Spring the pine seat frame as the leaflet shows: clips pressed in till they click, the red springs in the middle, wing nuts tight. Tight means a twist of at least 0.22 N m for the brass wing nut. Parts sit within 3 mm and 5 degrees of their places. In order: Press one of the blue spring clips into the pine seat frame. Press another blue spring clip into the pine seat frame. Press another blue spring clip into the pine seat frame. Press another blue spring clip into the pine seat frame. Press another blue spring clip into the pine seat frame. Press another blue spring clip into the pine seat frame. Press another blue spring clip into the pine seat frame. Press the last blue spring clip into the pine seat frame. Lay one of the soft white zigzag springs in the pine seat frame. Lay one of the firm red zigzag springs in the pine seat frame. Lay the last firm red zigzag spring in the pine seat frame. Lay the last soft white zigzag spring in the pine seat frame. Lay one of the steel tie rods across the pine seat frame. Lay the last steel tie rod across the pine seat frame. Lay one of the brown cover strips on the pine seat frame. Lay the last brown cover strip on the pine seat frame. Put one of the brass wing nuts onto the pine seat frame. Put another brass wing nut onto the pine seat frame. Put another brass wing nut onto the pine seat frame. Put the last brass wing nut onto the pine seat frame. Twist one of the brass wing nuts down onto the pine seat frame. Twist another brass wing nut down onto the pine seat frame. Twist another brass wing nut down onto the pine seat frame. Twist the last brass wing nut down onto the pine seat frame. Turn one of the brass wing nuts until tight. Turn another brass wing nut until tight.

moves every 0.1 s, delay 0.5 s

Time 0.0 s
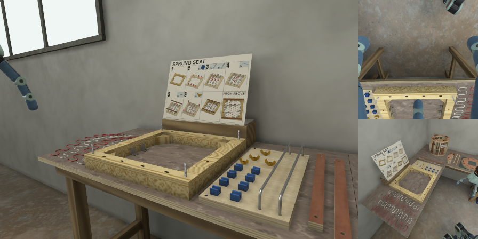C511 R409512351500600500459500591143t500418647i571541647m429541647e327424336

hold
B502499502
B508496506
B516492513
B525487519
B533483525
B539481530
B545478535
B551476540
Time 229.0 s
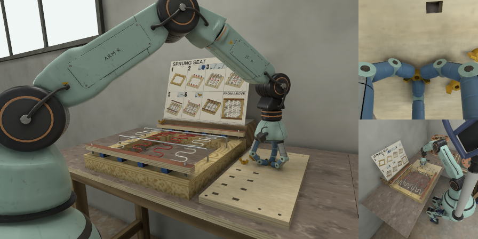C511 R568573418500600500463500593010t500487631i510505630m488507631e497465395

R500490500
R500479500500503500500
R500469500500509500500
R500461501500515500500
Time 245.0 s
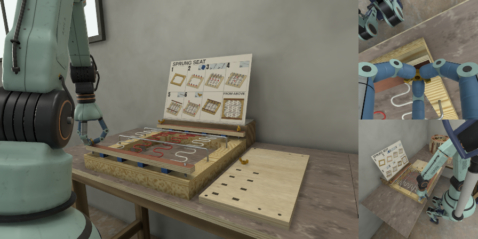C511 R419556443500600499499501600010t500487631i510505631m488507632e435428387

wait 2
Rt500511492i485493488m516490486
Rt500505497i493497496m507495495
Rt500499500i501500500m499500500
Rt500497500i502501500m498501500
Rt500495500i504502500m496502500
Ri503502500m497502500
Rt500497500i503502500
Ri503502500
Ri503502500
Rt500499501i502502501
hold
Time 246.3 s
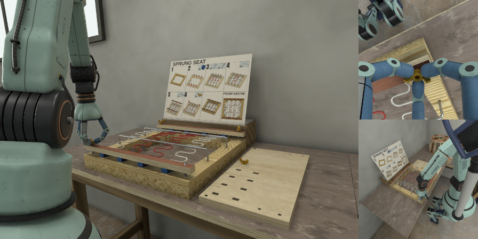C511 R419556443500600499499501600018t500483632i513506632m485509632e435428388

hold
R500488500
R504477499
R520476496
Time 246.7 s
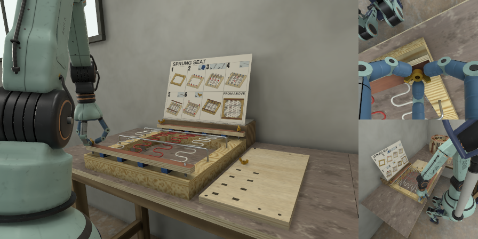C511 R419556443500600499499501600022t500481632i516509632m483510632e435428388

R538482495t500498500i502501500m498501500
R549491494
R554497493
R555500492500502499500
R555501492500505499500
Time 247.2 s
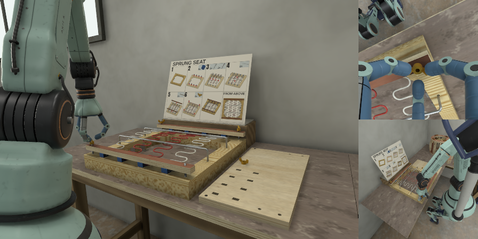C511 R421549442500600500499500600023t500481632i517509633m484510632e437426380

R556501492500508499500
R557500492499510498500
R556500492499511498500
R555501492500511499500
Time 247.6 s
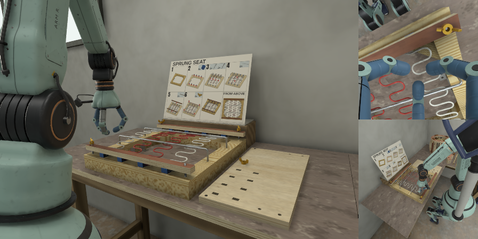C511 R442546439499600500499500600027t500479632i518510633m482511632e438425375

R556501492500512499500
R556501492499512499500
R556501492499511499500
R556501492500511498500
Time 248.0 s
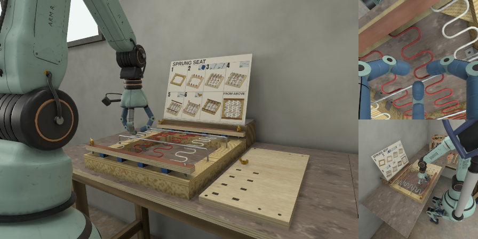C511 R467546436499600500512500599027t500479632i518510633m482511632e439426378

R556501492500512498500
R556501492499512499500
R556501492500511499500
R557501492500511499500
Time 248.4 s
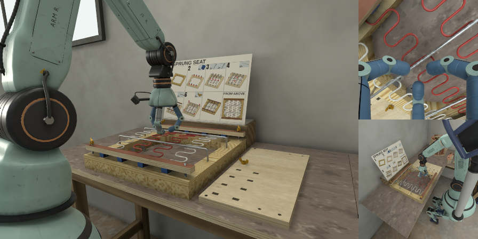C511 R491546432498600500529501596027t500479632i518510633m482511632e447429384

R556501492500511499500
R554504493500511499500
R551514493500512499500
R544525494500512499500
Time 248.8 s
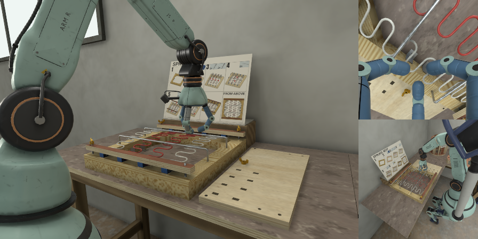C511 R515546429499600500545501589027t500479632i518510633m482511632e459434389

R526535497500511499500
R509539499500511499500
R501533500500511499500
R499524500500510499500
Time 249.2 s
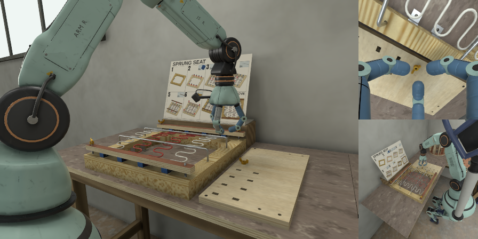C511 R539547425499600501559500580027t500479632i518510633m482511632e474443393

R499512501500506499500
hold
R500500500
hold
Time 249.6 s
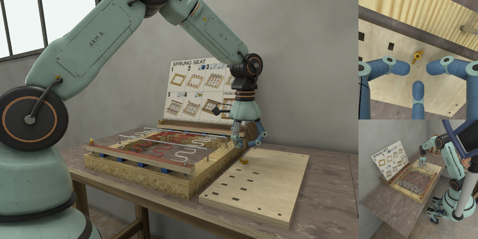C511 R549562424499600500572501569027t500479632i518510633m482511632e483451396

R500501500500501500500
R500507500
R501513499
R501515499
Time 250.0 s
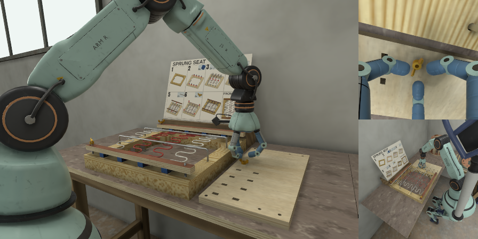C511 R549566424500600500577500563027t500479632i518510633m482511632e484452396

R500513500500501500500
R500508500
hold
hold
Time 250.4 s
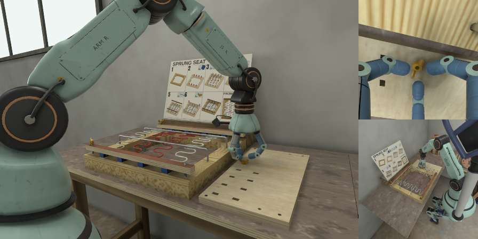C511 R549569424500600500578500563027t500479632i518510633m482511632e485454397

Rt500505500i495498500m505497500
Ri491495500m509495500
Rt500505500i494497500
Rt500504500i496498500m504498500
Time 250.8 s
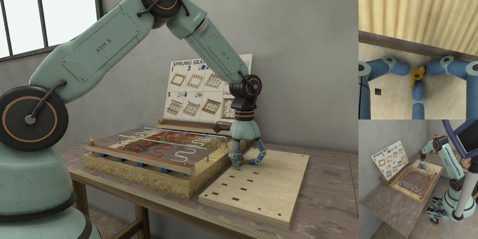C511 R549573424500600501578500562027t500479632i518510632m482511632e487456397

Rt500499500i499500500m499500500
Rt500505496i491495494m507495494
Rt500511492i484490486m515491487
Rt500516489i480488481m520488481
Ri482489483m519490483
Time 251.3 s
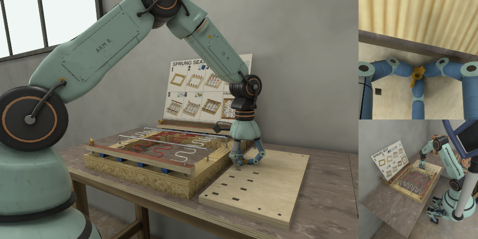C511 R549573424500600501578500562014t500484632i512507632m489507632e487455397

hold
Rt500514490m519489483
hold
hold
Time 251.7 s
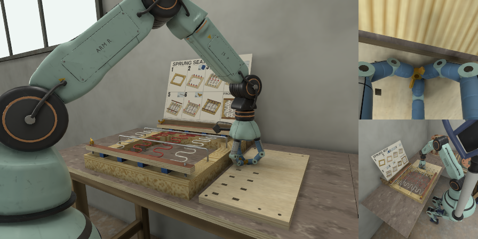C511 R549573424500600500578500562010t500485631i510506631m490506631e487456397

R500495500
R500490500
R500486500500497499500
R500483500499494500500
R500480500499489500500
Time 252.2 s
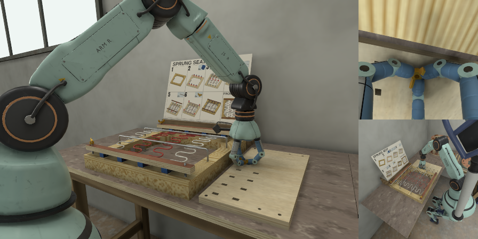C511 R549573424500600500578500562010t500485631i510506631m490506631e487456397

R500477500500484500500
R499474500500482500500
R499472499500481500500
R496473497500481501500
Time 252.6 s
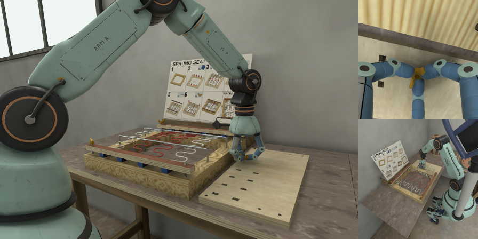C511 R549567423500600500576500566010t500485631i510506631m490506631e485453396

R492474494500481501500
R486480490500482500500
R482486486500482500500
R480491484499482500500
